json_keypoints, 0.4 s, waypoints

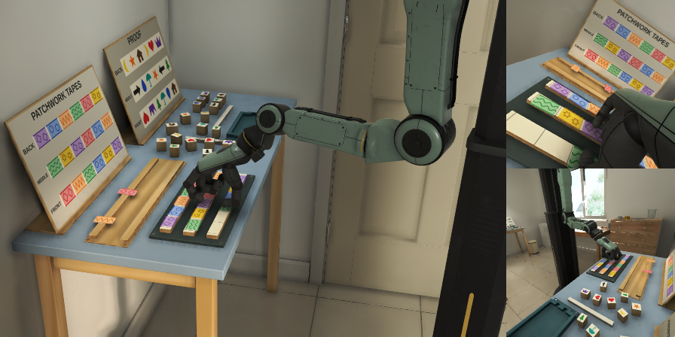R 493 39 817, 3 10 -99, 98 21 5, 26, tips 22 25 128, 22 88 130, 8 52 89, -13 48 80. Base. Camera -183 1212 1565, 40 -81 -43, -89 -45 3
{"arm": {"points": [489.5, 27.7, 936.4, 470.9, 34.4, 815.8, 515.7, 44.1, 818.2], "thumb": [22.0, 25.0, 128.1], "index": [22.1, 87.9, 130.2], "middle": [8.2, 52.2, 89.0], "ring": [-13.2, 48.4, 79.6]}, "base": [0.0, 0.0, 0.000]}

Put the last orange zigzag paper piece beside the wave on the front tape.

{"arm": {"points": [593.7, 127.5, 958.7, 574.4, 126.6, 838.0, 619.1, 139.2, 839.7], "thumb": [22.1, 24.3, 129.3], "index": [21.9, 87.4, 130.1], "middle": [8.2, 52.2, 88.7], "ring": [-13.1, 48.4, 79.7]}}
